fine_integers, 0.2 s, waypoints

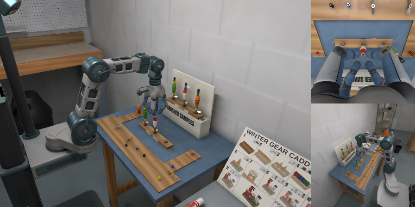R 521 -177 163, 1 0 -100, 70 71 0, 26, tips 0 -23 157, 22 0 157, 0 22 158, -23 0 157. Base. Camera -91 -1057 784, 50 72 -47, 82 -57 1
52063,-17654,16282,11836,29031,15,2587,0,-2256,15721,2238,0,15743,0,2232,15775,-2265,0,15715,0,0,0

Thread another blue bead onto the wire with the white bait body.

49836,-18493,18323,11850,29077,-15,2362,0,-2174,15670,1902,0,15644,0,1792,15623,-1978,0,15615,-3,1,0
